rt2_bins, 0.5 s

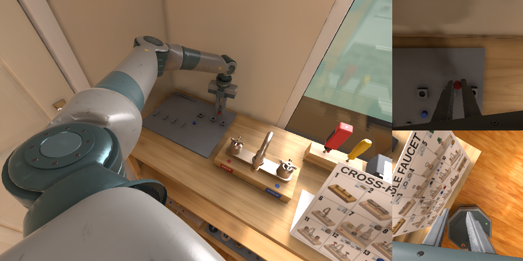R 463 -276 307, 0 0 -100, -82 -58 0, 40. L 681 496 59, 0 0 -100, 41 -91 0, 17. Base. Head 47 48. Camera 110 58 706, 45 49 -75, 73 -68 0

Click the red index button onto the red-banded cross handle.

0 128 128 128 128 128 128 176 86 63 166 128 128 128 239 128 128 128 128 128
